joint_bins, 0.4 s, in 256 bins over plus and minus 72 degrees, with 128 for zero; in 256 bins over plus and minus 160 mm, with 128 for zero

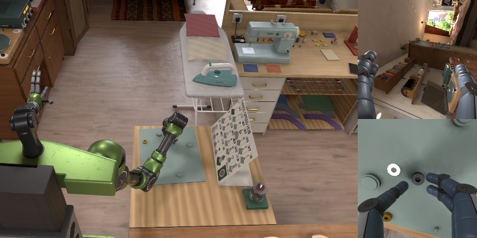R joints 31 30 95 39 -104 126, 586 -447 793, 0 0 -100, -78 -63 0, 29, tips 0 -24 145, 12 22 146, -12 22 146. L joints 0 18 138 0 -87 0, 642 220 1121, 95 0 32, 32 0 -95, 126, tips 0 75 145, 12 -74 147, -12 -74 147. Torso joints 422. Base. Camera -622 -440 2203, 70 -3 -71, 3 -100 7

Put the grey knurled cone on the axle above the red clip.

128 128 128 128 128 128 59 128 128 128 128 128 128 128 128 128 128 128 128 128 128 128 255 128 128 128 128 128 128 128 128 128 128 128 128 128
